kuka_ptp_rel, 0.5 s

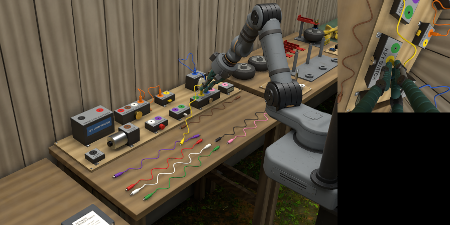R joints 6 22 32 113 68 24 -81, 684 -152 90, 56 9 -82, 27 92 29, 9. Torso joints 722. Base. Camera -401 1159 937, 61 -61 -50, -70 -71 1

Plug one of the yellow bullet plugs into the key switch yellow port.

PTP_REL {A1 -0.30, A2 -0.11, A3 2.59, A4 -1.04, A5 0.92, A6 -0.99, A7 -0.29}
GRIP(0.0)
